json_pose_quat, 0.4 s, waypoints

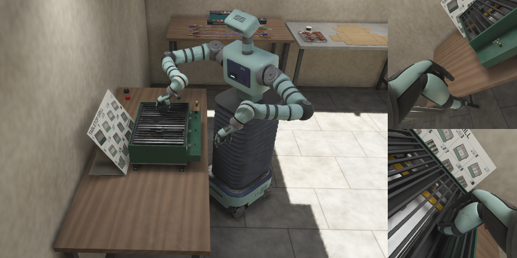R 557 -143 166, 0 0 -100, 76 -65 0, 23, tips 16 15 105, 16 63 106, 5 38 53. L 548 332 211, 0 0 -100, -94 34 0, 31, tips 13 -9 105, 12 -69 106, 5 -36 62. Base. Camera 1423 1153 1176, -52 -61 -59, -77 64 1
{"right": {"position": [0.557, -0.143, 0.166], "rotation": [0.002, 0.907, 0.421, 0.002], "gripper": 0.023, "thumb": [0.016, 0.015, 0.105], "index": [0.016, 0.063, 0.106], "middle": [0.005, 0.038, 0.053]}, "left": {"position": [0.548, 0.332, 0.211], "rotation": [0.000, -0.576, 0.818, -0.002], "gripper": 0.031, "thumb": [0.013, -0.009, 0.105], "index": [0.012, -0.069, 0.106], "middle": [0.005, -0.036, 0.062]}, "base": [0.000, 0.000, 0.000]}

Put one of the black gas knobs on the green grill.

{"right": {"position": [0.557, -0.143, 0.200], "rotation": [0.000, 0.910, 0.414, -0.001], "gripper": 0.033, "thumb": [0.014, 0.009, 0.105], "index": [0.015, 0.070, 0.106], "middle": [0.005, 0.037, 0.058]}, "left": {"position": [0.549, 0.332, 0.211], "rotation": [0.000, -0.580, 0.815, -0.002]}, "base": [0.000, 0.000, 0.001]}
